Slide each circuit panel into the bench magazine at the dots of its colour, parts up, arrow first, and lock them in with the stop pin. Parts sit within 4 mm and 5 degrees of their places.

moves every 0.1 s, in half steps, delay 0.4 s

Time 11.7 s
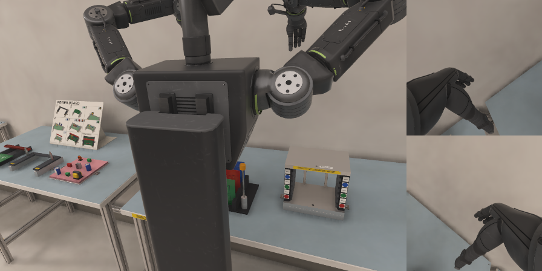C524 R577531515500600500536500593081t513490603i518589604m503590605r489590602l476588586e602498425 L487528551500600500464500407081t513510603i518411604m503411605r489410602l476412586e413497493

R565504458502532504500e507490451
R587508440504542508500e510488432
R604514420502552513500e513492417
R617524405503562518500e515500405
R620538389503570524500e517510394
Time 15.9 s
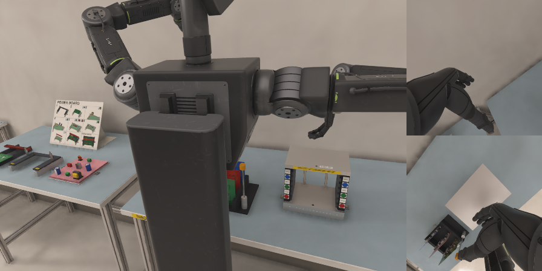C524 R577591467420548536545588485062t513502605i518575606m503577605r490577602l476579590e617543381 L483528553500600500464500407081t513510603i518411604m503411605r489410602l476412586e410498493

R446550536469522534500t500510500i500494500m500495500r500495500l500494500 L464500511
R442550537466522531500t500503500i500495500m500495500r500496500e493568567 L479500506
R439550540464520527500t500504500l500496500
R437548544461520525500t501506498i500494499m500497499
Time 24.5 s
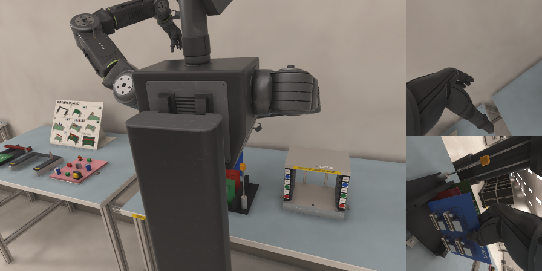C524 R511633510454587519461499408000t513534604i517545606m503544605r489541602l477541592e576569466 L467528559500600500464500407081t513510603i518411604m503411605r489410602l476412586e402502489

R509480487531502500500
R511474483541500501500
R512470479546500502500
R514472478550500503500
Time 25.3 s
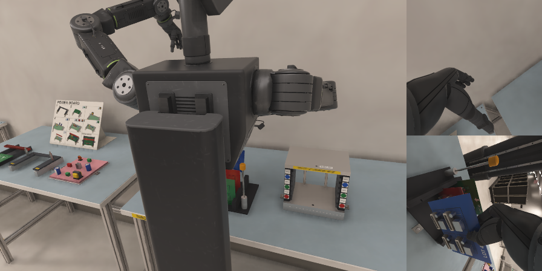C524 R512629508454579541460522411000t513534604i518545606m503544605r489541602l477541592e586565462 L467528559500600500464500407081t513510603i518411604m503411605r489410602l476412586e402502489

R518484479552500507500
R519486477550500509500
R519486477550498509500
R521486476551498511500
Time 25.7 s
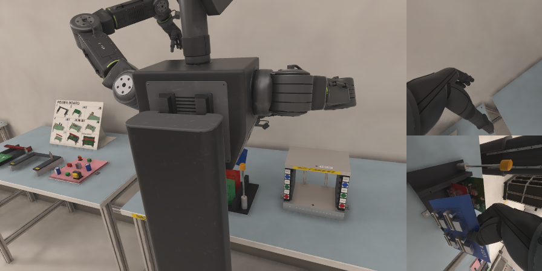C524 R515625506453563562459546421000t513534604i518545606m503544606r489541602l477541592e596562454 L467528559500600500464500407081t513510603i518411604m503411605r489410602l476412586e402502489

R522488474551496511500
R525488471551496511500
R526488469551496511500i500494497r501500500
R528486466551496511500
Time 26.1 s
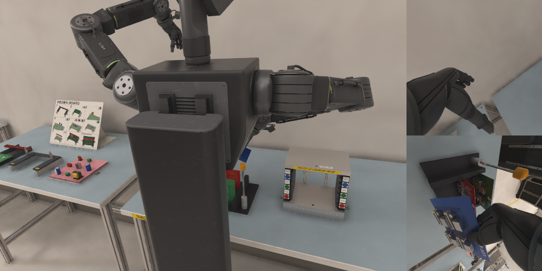C524 R518622503450541577456565437000t513534604i518545606m503544606r489541602l477541592e604561446 L467528558500600500464500407081t513510603i518411604m503411605r489410602l476412586e402502489

R530486465552496510500
R534484460552498510500
R537484453552498510500
R541480443550498509500
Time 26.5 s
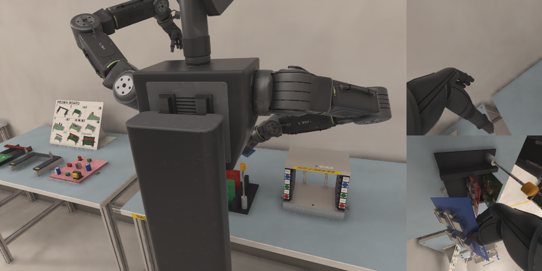C524 R522619500447514584453577457000t513534604i518545605m503544606r490541602l477541592e610566433 L467528558500600500464500407081t513510603i518411604m503411605r489410602l476412586e402502489

R544476433552498507500
R549472421551500504500
R552470408551504501500
R555468392548510496500
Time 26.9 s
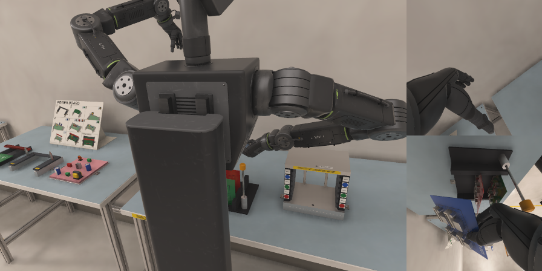C524 R527616493446487583449583479000t513534604i518545605m503544606r490541602l477541592e613571418 L467528558500600500464500407081t513510603i518411604m503411605r489410602l476412586e402502489

R555470379543514492500
R556476372536522486500
R556486366530526481500
R556500366521532476500
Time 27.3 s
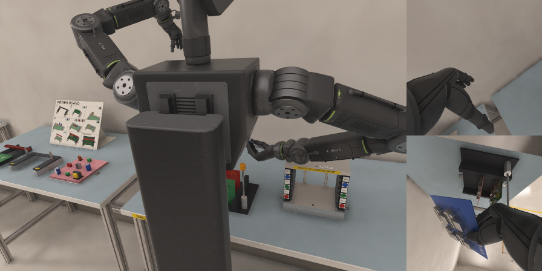C524 R535611480446463576447585503000t513534604i518545605m503544606r490541602l477541592e615571400 L467528558500600500464500407081t513510603i518411604m503411605r489410602l476412586e402502489

R553514369515536473500
R552528377506540471500
R553542382501542472500
R554556393496544471500
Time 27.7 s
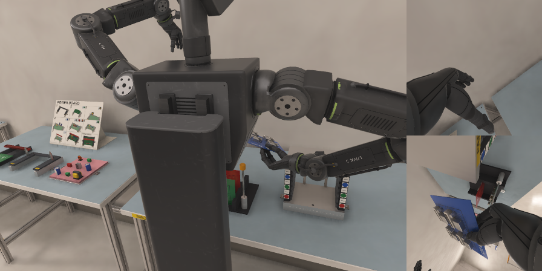C524 R545607459452453574456586526000t513534604i518545605m503544606r490541602l477541592e615561381 L467528558500600500464500407081t513510603i518411604m503411605r489410602l476412586e402502489

R555570405492542472500
R560584423488542474500
R563596441484540476500t499509497m501498498
R562600461484536479500
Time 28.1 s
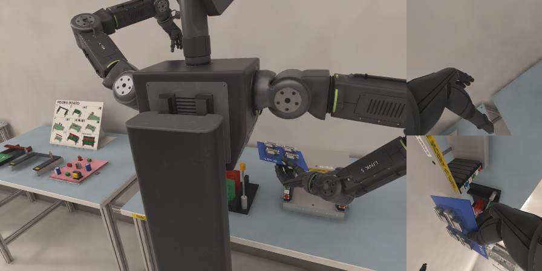C524 R554611440461457582477590536000t513534604i518545605m503544606r490541602l477541592e615551375 L467528558500600500464500407081t513510603i518411604m503411605r489410602l476412586e402502490

R559596477484532481500
R547578488488526487500
R534556494489518491500
R520534498
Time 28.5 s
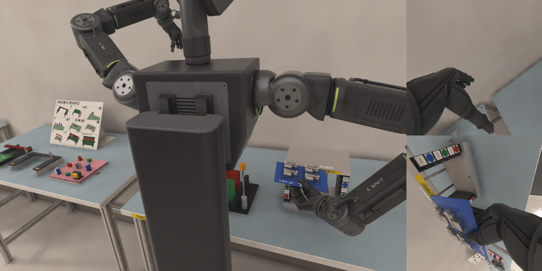C524 R565625428475467591498594534000t513534605i518545605m503544605r490541602l477541592e614555373 L467528558500600500464500407081t513510603i518411604m503411605r489410602l476412586e402502490

R508516499
hold
Ri499494498m500499500
hold
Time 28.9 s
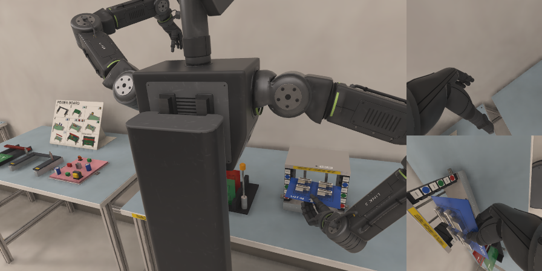C524 R573637426485475596510596527000t513534605i518545605m504544605r490541602l477541592e611563372 L467528558500600500464500407081t513510603i518411604m503411605r489410602l476412586e402502490

hold
hold
hold
R496500499
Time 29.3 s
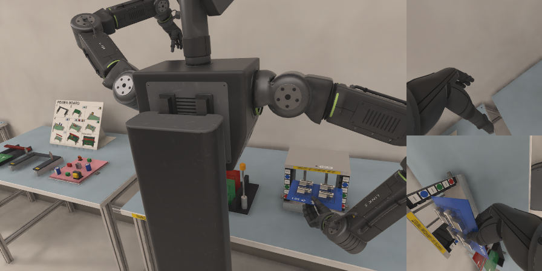C524 R573639426486476596510596526000t513534605i518545605m504544605r490541602l477541592e611564372 L467528558500600500464500407081t513510603i518411604m503411605r489410602l476412586e402502490

hold
hold
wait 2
R502498501
R502498504501498498500
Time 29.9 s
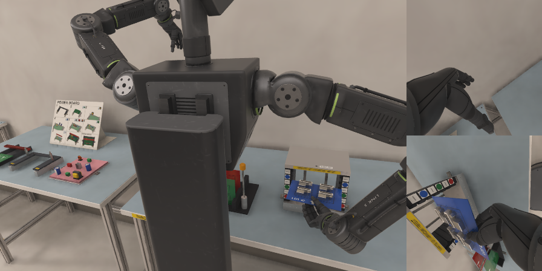C524 R573639426486476596510596525000t513534605i518546605m504544605r490541602l477541592e611564372 L467528558500600500464500407081t513510603i518411604m503411605r489410602l476412586e402502490

R507498511501496496500
R510500516502494494500
R512500523502494494500
R512500526502494494500
R512498529
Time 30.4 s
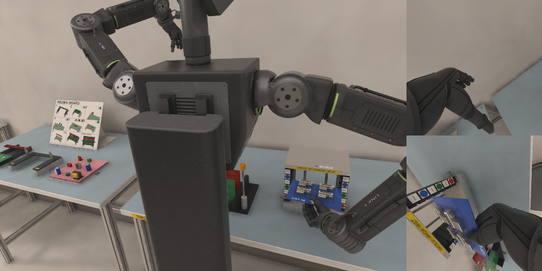C524 R573639427486476596511596526000t513534605i518546605m504544605r490541602l477541592e611564372 L467528558500600500464500407081t513510603i518411604m503411605r489410602l476412586e402502490

R512498529
R512498526
R510498522
R507498516
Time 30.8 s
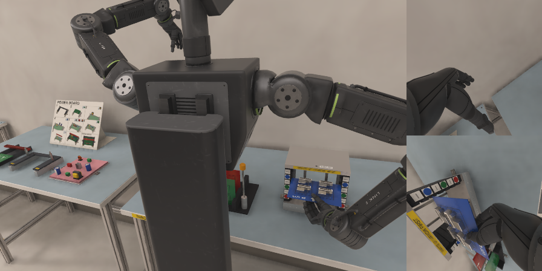C524 R575639431482475595513595527000t513534605i518546605m504544605r490541602l477541592e612563373 L467528558500600500464500407081t513510603i518411604m503411605r489410602l476412586e402502490

R504498511
hold
hold
hold
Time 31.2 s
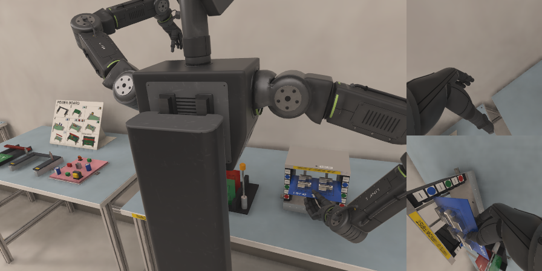C524 R577639435481475595513595527000t513534605i518546605m504544605r490541602l477541592e612563374 L467528558500600500464500407081t513510603i518411604m503411605r489410602l476412586e402502490

hold
R500500503
R504500508
R507500519
R511498527
R516498540499500502500
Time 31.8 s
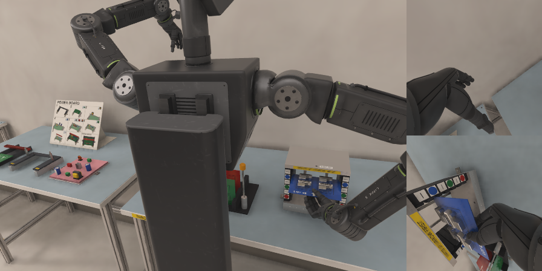C524 R578639436481475595513595527000t513534605i518546605m504544605r490541602l477541592e612563374 L467528558500600500464500407081t513510603i518411604m503411605r489410602l476412586e402502489

R520496551495500503500
R525498558488500505500
R525496560484498507500
R525496560482498509500
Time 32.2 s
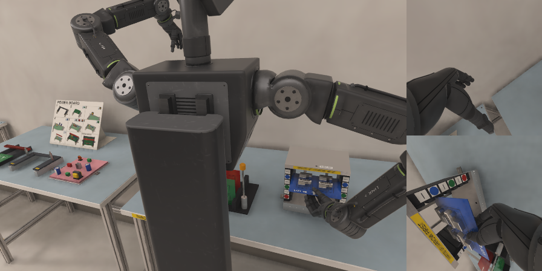C524 R579639439481475595513595527000t513534605i518546605m504544605r490541602l477541592e612563375 L467528558500600500464500407081t513510603i518411604m503411605r489410602l476412586e402502490

R525494560482498509500
R523496553484500507500
R519496545488500505500
R514498533492500504500
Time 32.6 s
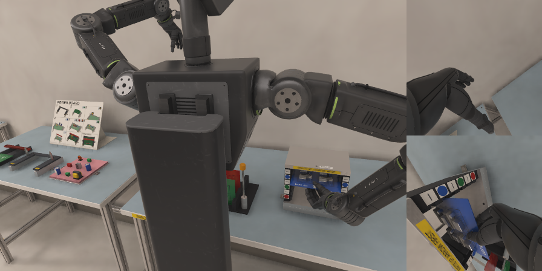C524 R583639448481480596511597522000t513534605i518545605m504544605r490541602l477541592e614561376 L467528558500600500464500407081t513510603i518411604m503411605r489410602l476412586e402502490

R511498525m500499500r500498499
R506498515
R504498508t500507498i500496499
Rt500502500i500499500m500499500r500499500
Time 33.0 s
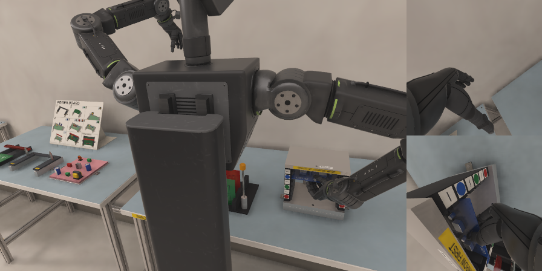C524 R587639457482488598506599513000t513534605i518545605m504544605r490542602l477541592e615560378 L467528558500600500464500407081t513510603i518411604m503411605r489410602l476412586e402502489

Rt500499500i500501500m500501500r500501500
Rt500499500i500502500r500502500l500502500
Rt500498500i500502500m500503500r500503500l500503500
Rt500498500i500503500m500503500r500503500l500503500
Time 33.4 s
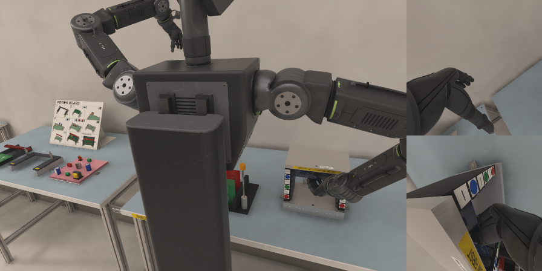C524 R588639461481490598505599512000t512534605i518544605m504544606r490542602l477541592e615560379 L467528558500600500464500407081t513510603i518411604m503411605r489410602l476412586e402502489

Rt500494500i500506500m500506500r501507500l500507500
Ri500506500m500506500r500507500l499510500
Ri500504500r500507500l500508500
Rl500506500
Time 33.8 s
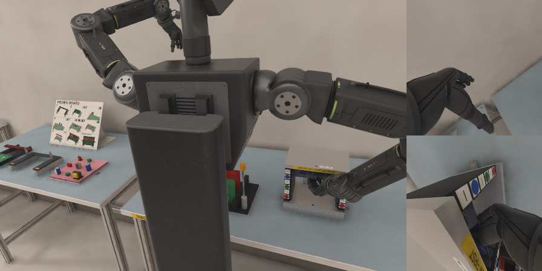C524 R588639461482490598505599512002t512532605i518547605m504546606r490545602l477543592e615560379 L467528558500600500464500407081t513510603i518411604m503411605r489410602l476412586e402502489

Rl500504500
hold
Rl500501500
hold
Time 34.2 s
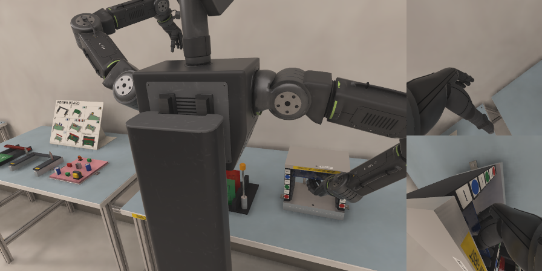C524 R588639461482490598505599512013t512526605i518552605m504552606r490552602l477552592e615560379 L467528558500600500464500407081t513510603i518411604m503411605r489410602l476412586e402502489

hold
R496498492l500501500
R491498482
R484500466
R478500452
R469500437499498502500
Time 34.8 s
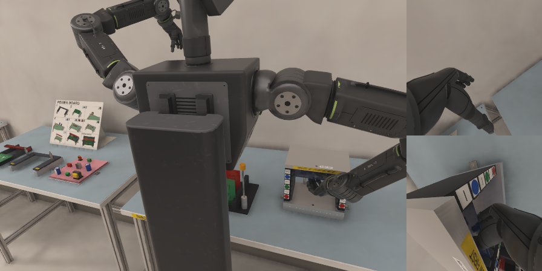C524 R588639461482490598505599512014t512526605i518552605m504553606r490553602l477555592e615560379 L467528558500600500464500407081t513510603i518411604m503411605r489410602l476412586e402502489

R460502429499496504500
R453506434497492510500
R446510446494488519500
R438514465491484526500
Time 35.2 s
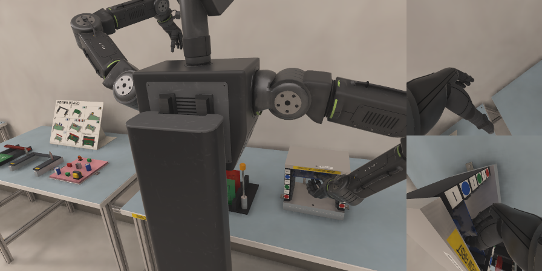C524 R587639457482490598506599511014t512526605i518553605m504553606r490553602l477556592e615559378 L467528558500600500464500407081t513510603i518411604m503411605r489410602l476412586e402502489

R429518479487478534500
R421522491485476537500
R418522498482474540500e499528517
R412524502482474540500
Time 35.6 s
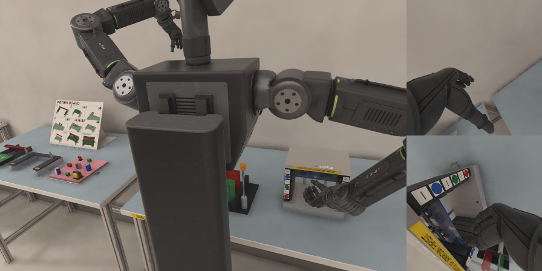C524 R579640447479490597500600510014t512526605i518553605m504553606r490553602l477556592e614557376 L467528558500600500464500407081t513510603i518411604m503411605r489410602l476412586e402502489

R411522503479472540500
R404522505476472537500
R401522508473472535500
R396518511470474532500
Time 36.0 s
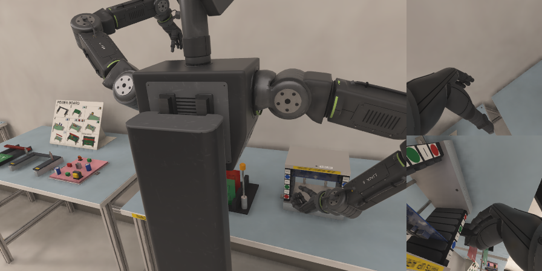C524 R567643444469493595479598501014t512526605i518553605m504553606r490553602l477556592e614561377 L467528558500600500464500407081t513510603i518411604m503411605r489410602l476412586e402502490

R392512516467476530500
R389504519462476523500
R390496522459478518500
R391484523454480511500
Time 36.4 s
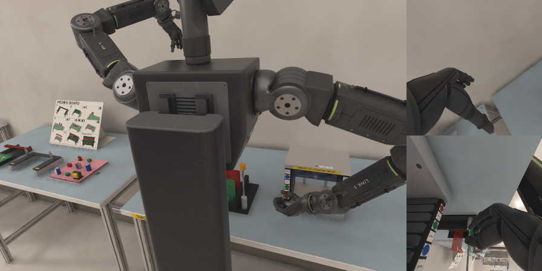C524 R551647445456495590459590485014t512526605i518553605m504553606r490553602l477556592e613567382 L467528558500600500464500407081t513510603i518411604m503411605r489410602l476412586e402502490

R393472524454484505500
R398460524450486500500
R405452522450490494500
R415444523450492491500
